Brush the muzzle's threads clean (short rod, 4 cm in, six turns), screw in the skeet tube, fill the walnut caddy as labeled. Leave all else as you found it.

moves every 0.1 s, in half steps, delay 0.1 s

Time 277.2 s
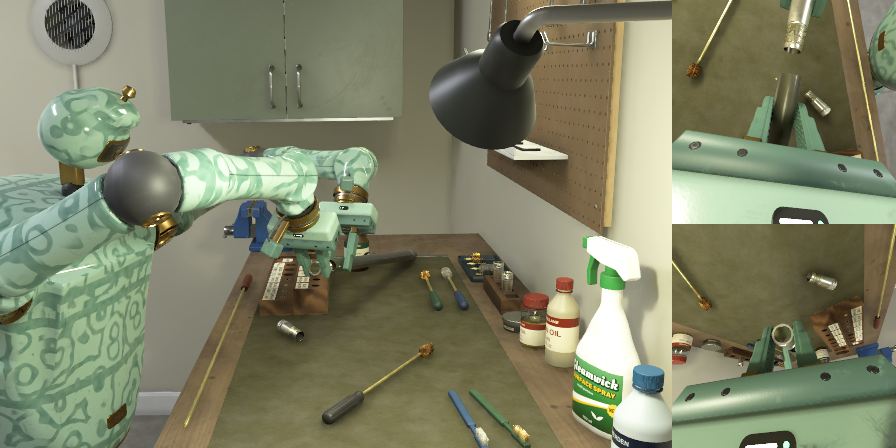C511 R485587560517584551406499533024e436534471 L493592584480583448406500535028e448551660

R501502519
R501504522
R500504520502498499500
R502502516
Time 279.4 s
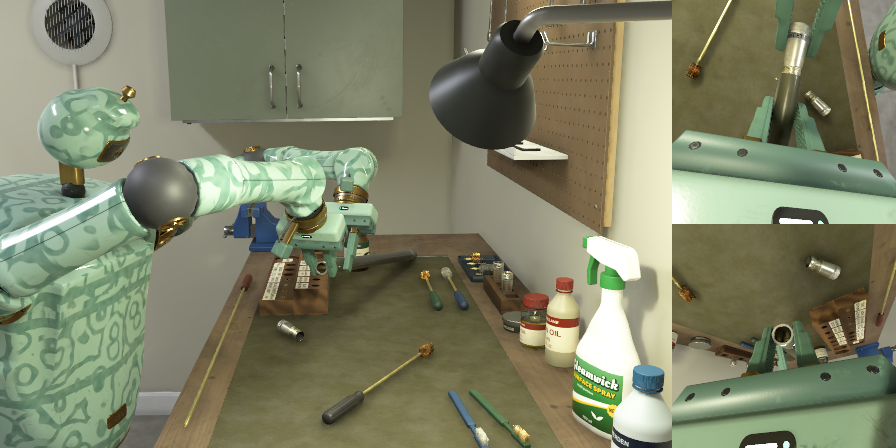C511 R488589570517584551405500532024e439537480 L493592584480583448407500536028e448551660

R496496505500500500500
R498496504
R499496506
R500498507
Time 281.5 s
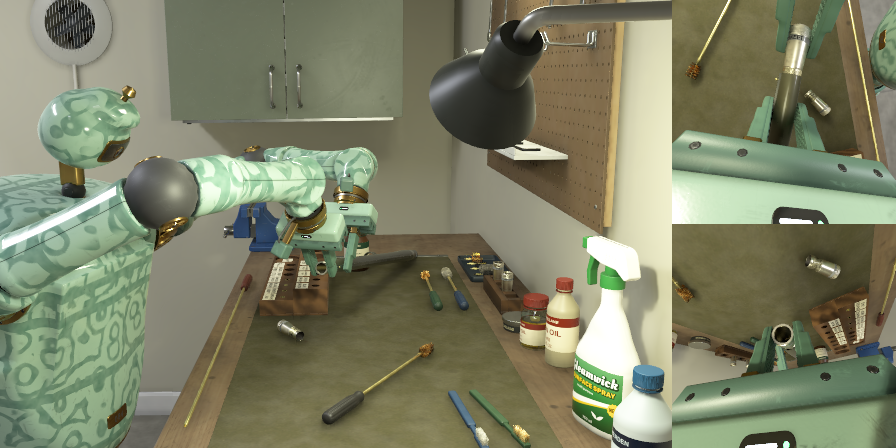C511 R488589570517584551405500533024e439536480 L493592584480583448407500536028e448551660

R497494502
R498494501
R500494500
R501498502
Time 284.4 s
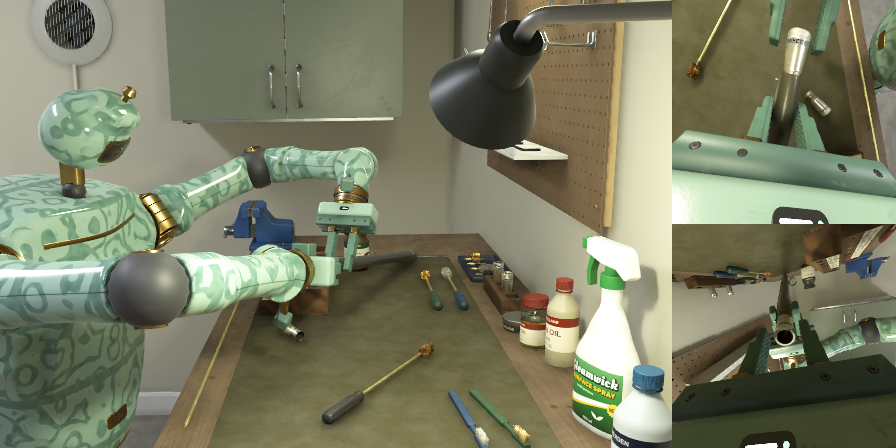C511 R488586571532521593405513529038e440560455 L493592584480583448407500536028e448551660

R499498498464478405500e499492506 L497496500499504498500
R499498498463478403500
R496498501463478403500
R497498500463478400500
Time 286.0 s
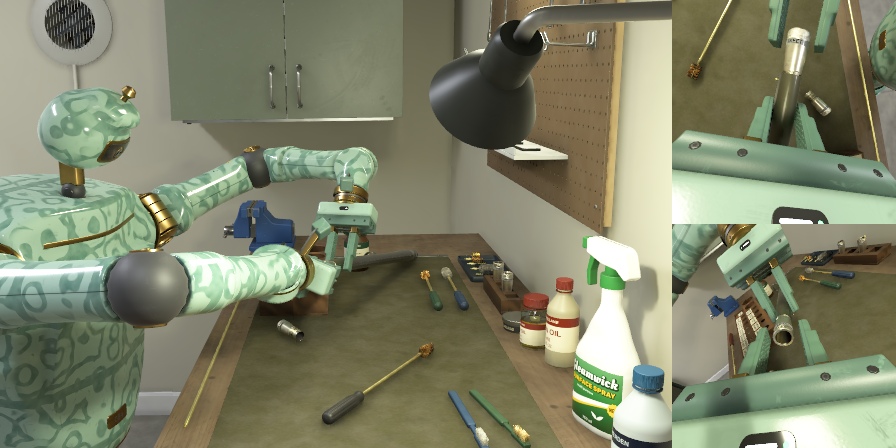C511 R488586571531521593588530463038e440560455 L493592584481583448407501536028e448551660

R498500501500500500500
hold
hold
R498498501503502508500
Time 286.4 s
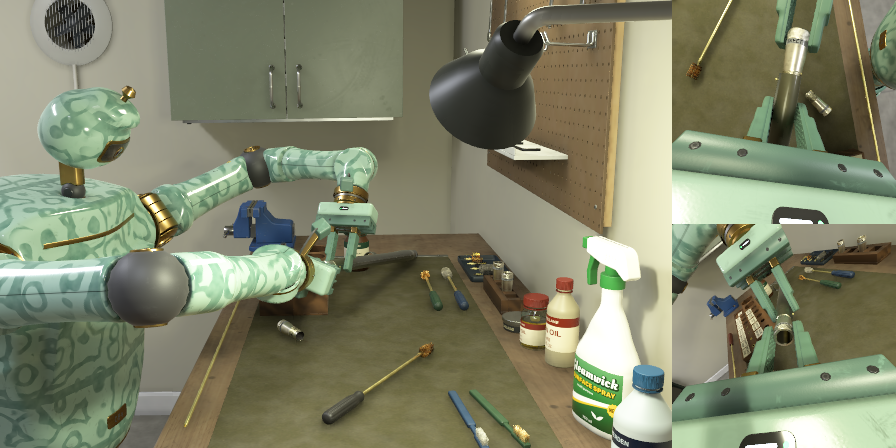C511 R488586571531521593588531464024e440560455 L494592584481583448407501536028e448551660

R498498501517510542500
R498498501530518580500 L497494500499506498500
R498498501535522598500
R498498501538524601500
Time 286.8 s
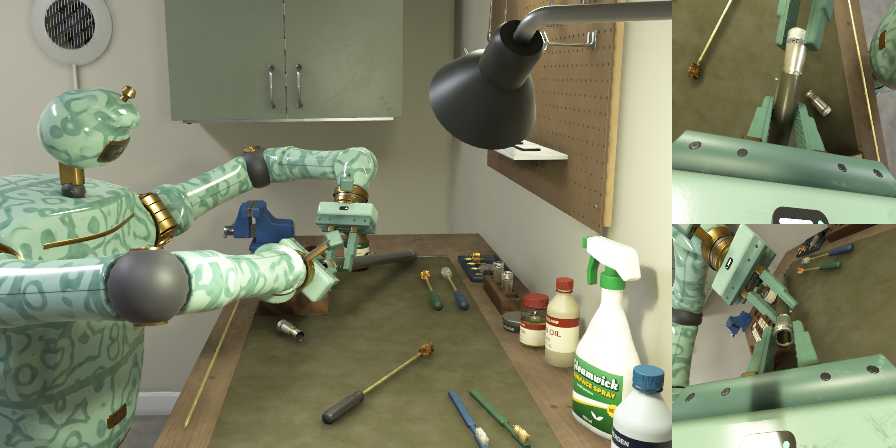C511 R488586571531521593556575464024e440560455 L493592584481583448407501536028e448551660

R498500501537524600500
R498500501537522600500
R498498501538524601500
R498498501537524600500
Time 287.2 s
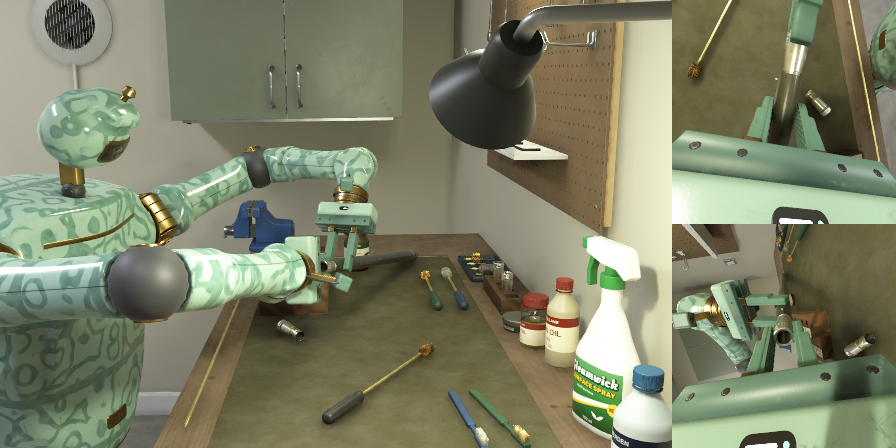C511 R488586571531521593471595488024e440559455 L493592584481583448407501536028e448551660

R497498500537522600500e499522496
R497498500538522601500
R497498500540524605500
R497498500539524603500
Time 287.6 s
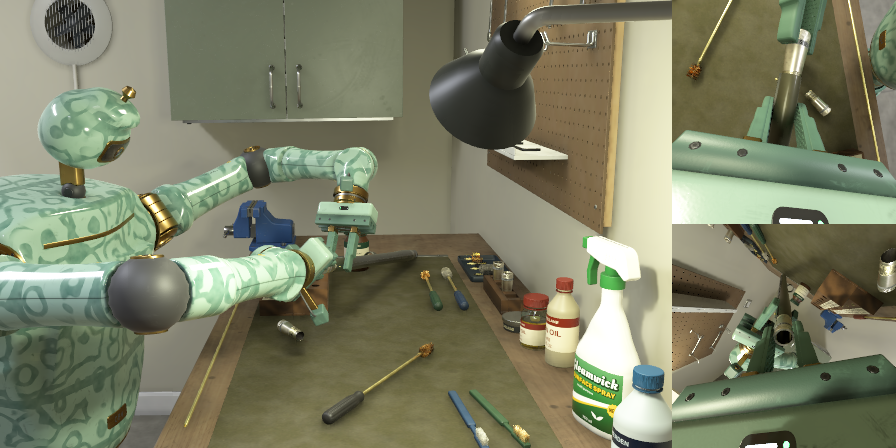C511 R488586571531521593418555515024e440561455 L494592584481583448407501536028e448551660

R496498501537522600500
R497498500538524601500 L497496500499506498500
R497498500538524601500
R497496500538524599500
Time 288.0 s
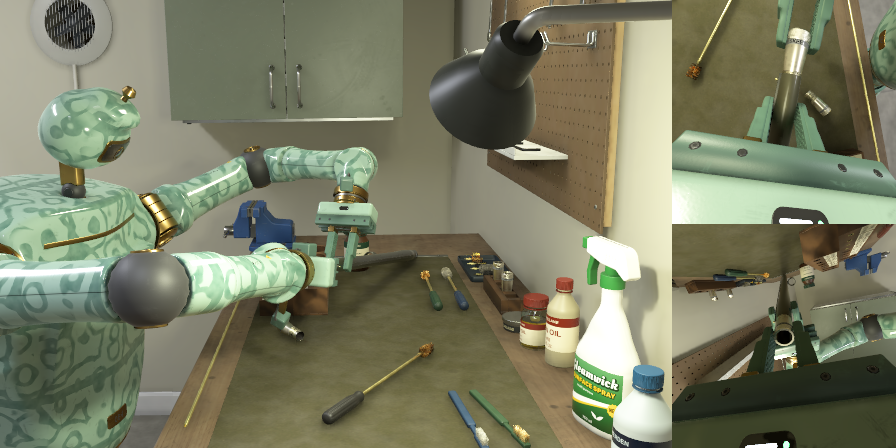C511 R488586571531521593409478536024e440561455 L493592584481583448407501536028e448551660

R497498500538524601500
R499498498537522600500
R499498498537522600500
R497498500537524600500
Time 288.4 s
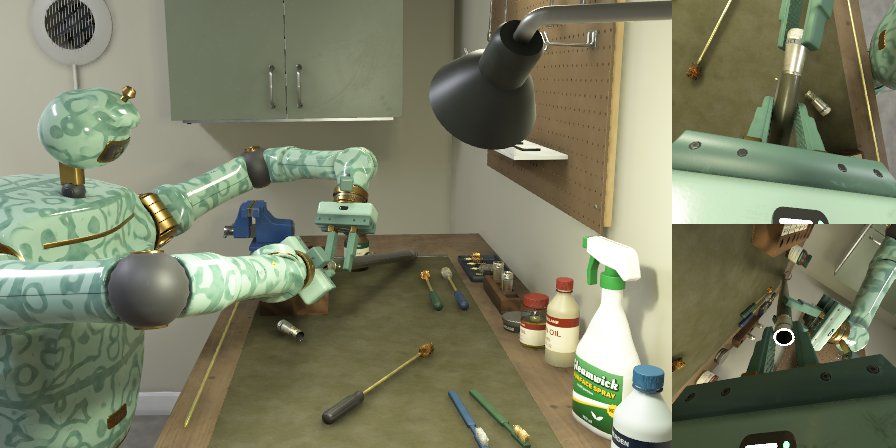C511 R488586571531521593469410531024e440561455 L493592584481583448407501536028e448551660

R497496500537524600500
R497496500538524601500
R499498498538522601500
R499498498538522601500
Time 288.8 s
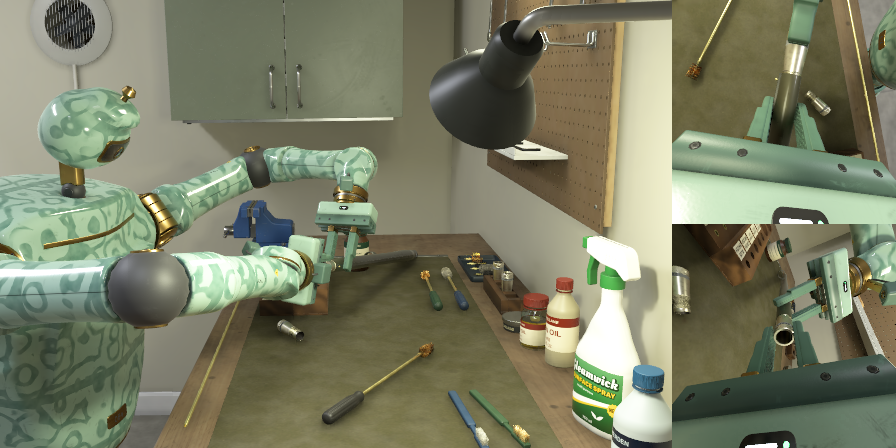C511 R488586571531521593546411504024e440561455 L493592584481583448407501536028e448551660

R497498500538522601500
R497496500537522600500
R497496500538522601500
R497498500538522601500
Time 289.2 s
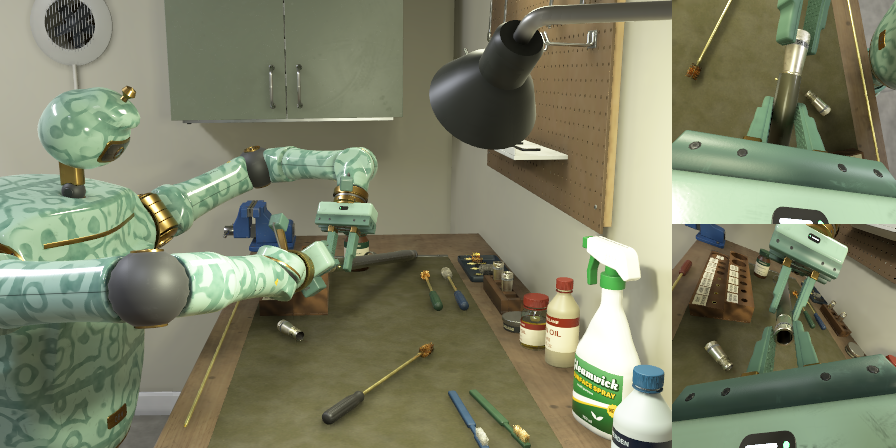C511 R488586571531521593590461478024e440561455 L493592584481583448407501536028e448551660

R497498500538522601500
R497498500537522600500
R497496500537522600500
R497496500538522601500
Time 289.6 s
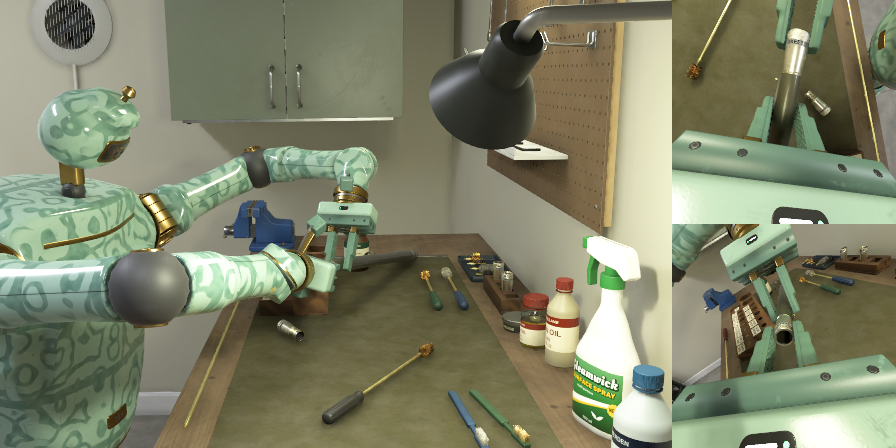C511 R488586571531521593578549462024e440560455 L493592584480583448407501536028e448551660

R497496500537522600500
R497498500538522601500
R497496500538522601500
R499496498535520594514e498500501
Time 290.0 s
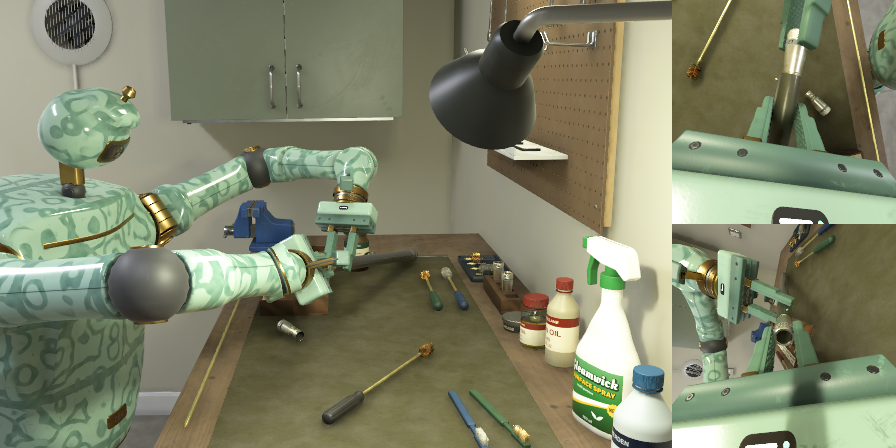C511 R488586571531521593514595473026e440559455 L493591584480583448407501536028e448551660

R497496500523514558500
R499500498508506521500
hold
hold
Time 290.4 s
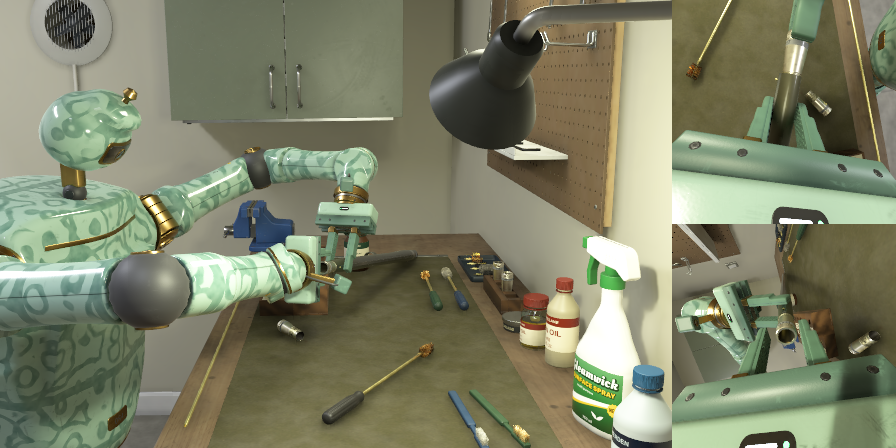C511 R488586571532521592496598479038e440561455 L493592584481583448407501536028e448551660

hold
hold
R497500500
R497502500498498494500
R497502500486490461500
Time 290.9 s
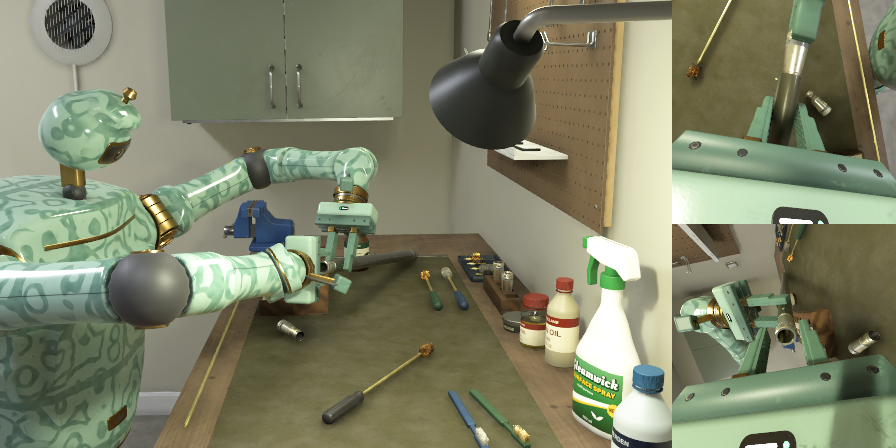C511 R488587571531521593498598479038e440561455 L493592584481583448407501536028e448551660

R497500500471484424500
R497498500465480406500
R497498500465478402500
R497498500465478402500
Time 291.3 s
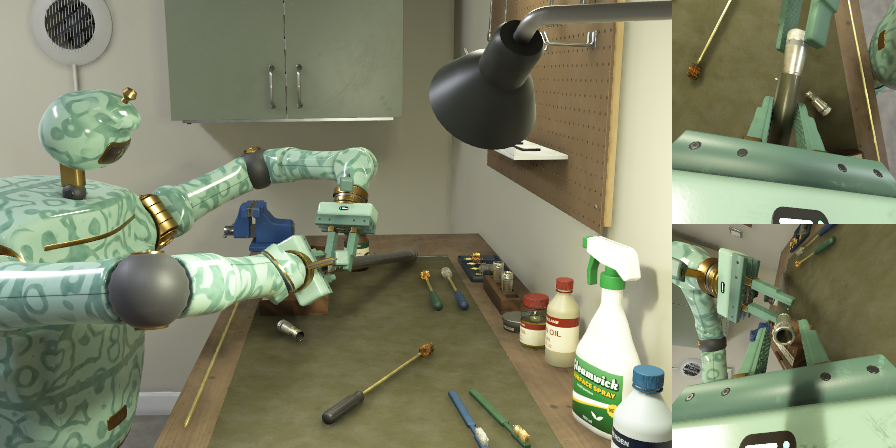C511 R488587571531521593567565463038e440561455 L493592584481583448407501536028e448551660

R497500500464480405500
R497500500464480405500
R497498500463478403500
R497498500464478405500
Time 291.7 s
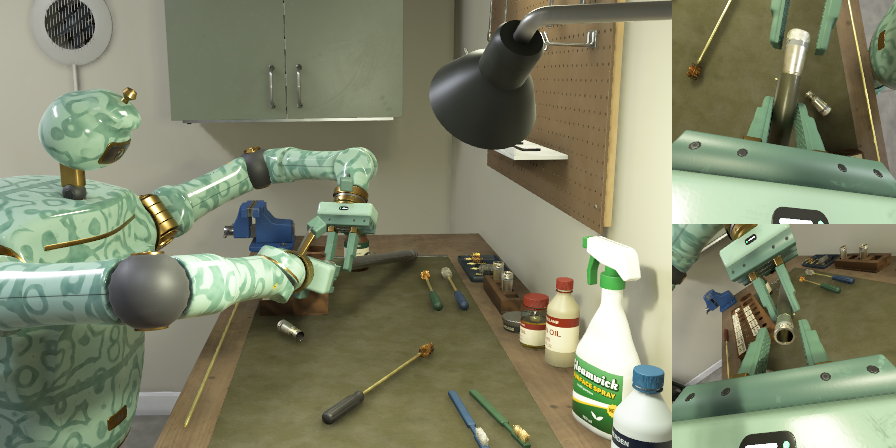C511 R488587571532521593594503467038e440561455 L493592584481583448407501536028e448551660

R497500500464478405500
R499500498464478405500
R499498498465478402500
R497498500466480403500
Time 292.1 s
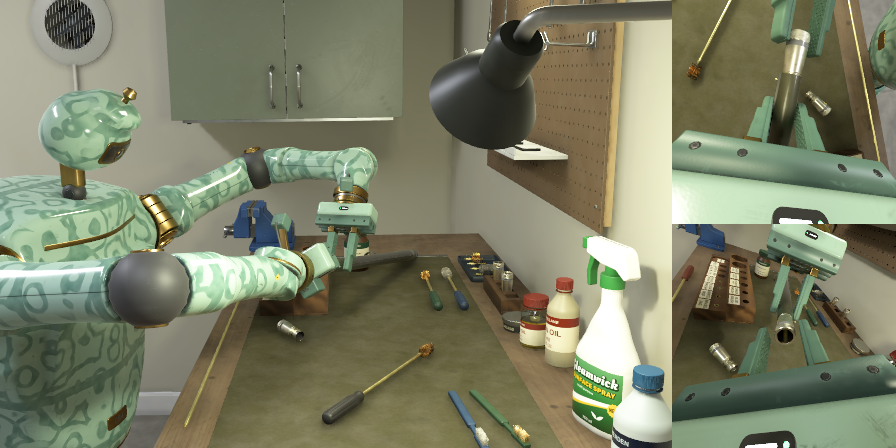C511 R488587571531521593567426494038e440561455 L493592584481583448407501536028e448551660

R497498500466480403500
R498498501463478403500
R500500500463478403500
R499500498464478405500
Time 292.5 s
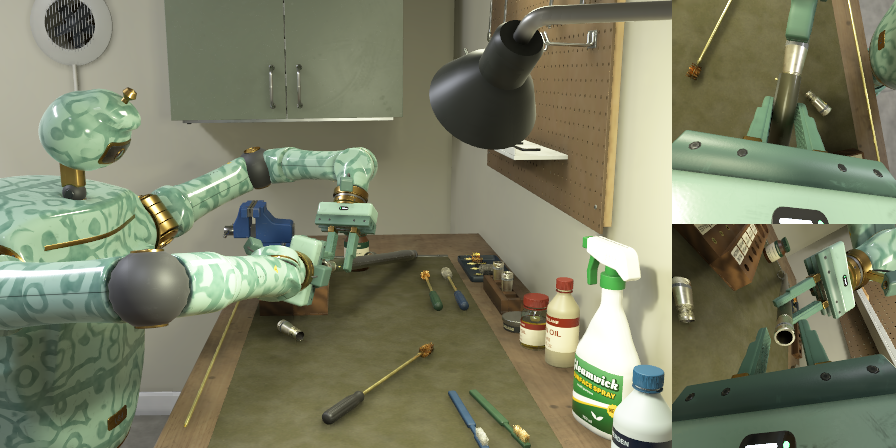C511 R488587571531521593498403523038e440561455 L493592584481583448407501536028e448551660

R499498498466478403500
R497498500466478403500
R497498500466478403500
R497498500464480405500
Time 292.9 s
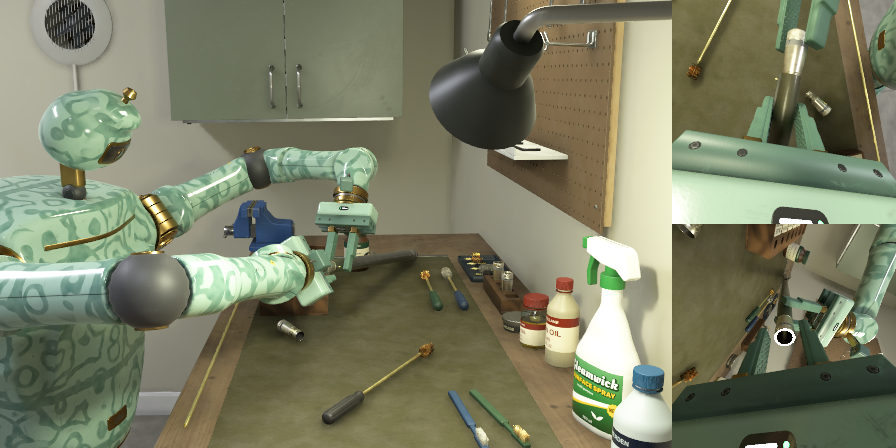C511 R488587571531521593432437537038e440561455 L493592584481583448407501536028e448551660

R499500498464480405500
R497500500465478402500
R500498500464478405500
R500498500464478405500
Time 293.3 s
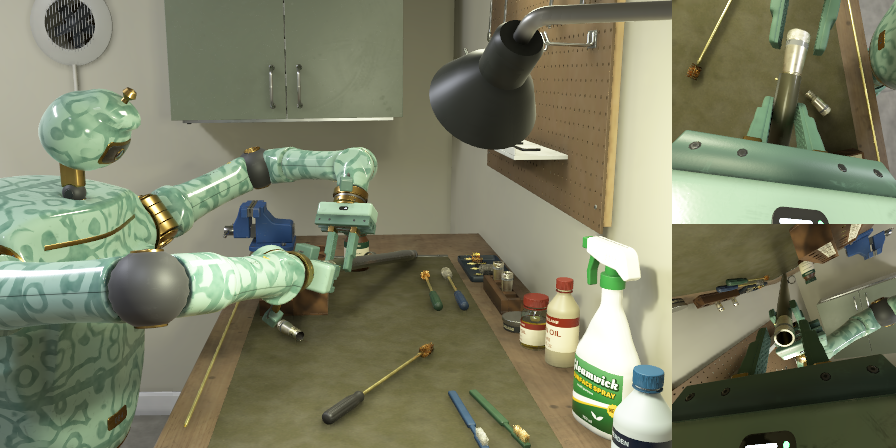C511 R488587571532521593405501532038e440560455 L493592584481583448407501536028e448551660

R497498500464478405500
R497498500464478405500
R497498500464478405500
R497498500465478402500e503502500
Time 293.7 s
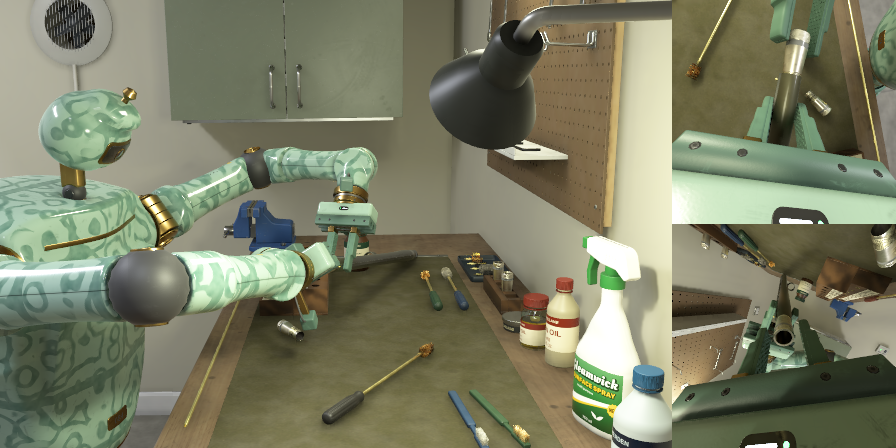C511 R488587571531521593436577504038e440559455 L493592584481583448407501536028e448551660

R497498500465478402500e503514498
R499500498464478405500
R497498500464478405500
R496498501464478405500
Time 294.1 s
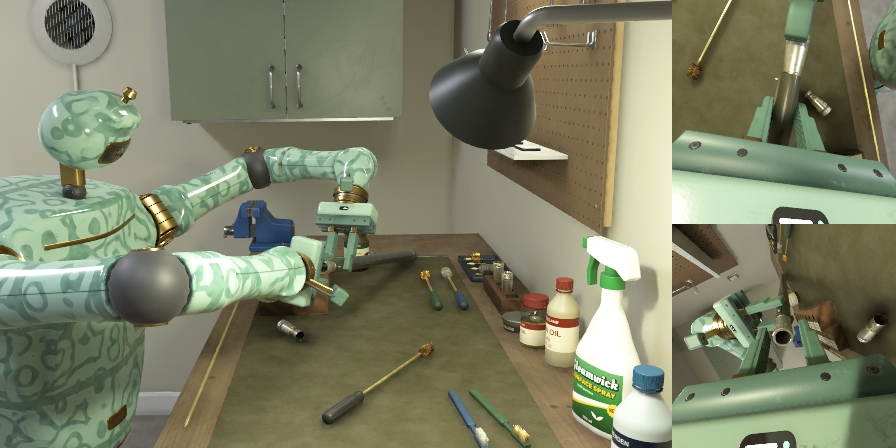C511 R487587571531521593505597477038e440560455 L493592584481583448407501536028e448551660

R497498500464478405500
R499498498464478405500
R500498500465478402500
R498498501465480402500
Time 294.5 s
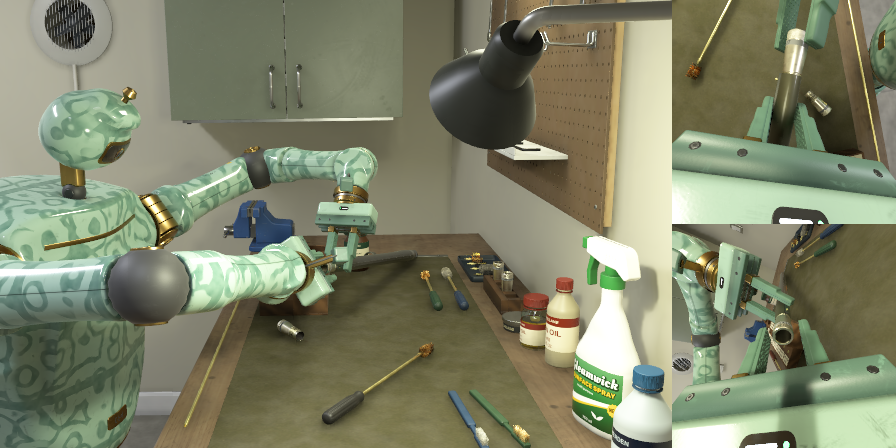C511 R488587571531521593565567463038e440560455 L493592584481583448407501536028e448551660

R497498500467482412500
R499498498479488445500
R497498500
hold
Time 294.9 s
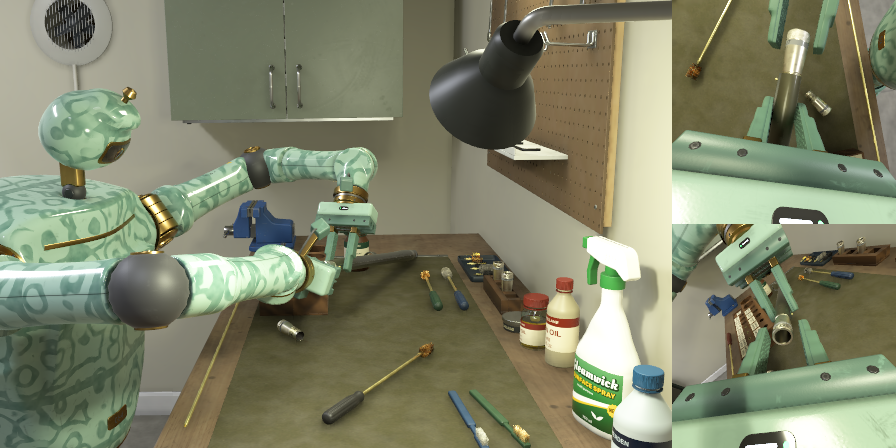C511 R488587571531521593589527464038e440561455 L493592584481583448407501536028e448551660

R497500500500500500463
hold
R500498500
hold
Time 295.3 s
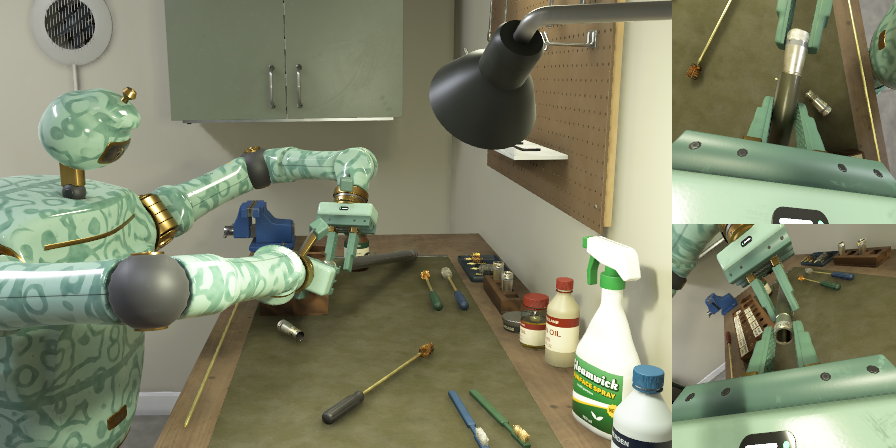C511 R487587571531521593589527464024e440561455 L493592584481583448407501536028e448551660

R498498501503502508500
R498500501515510544500
R498500501530518580500
R498500501537522600500
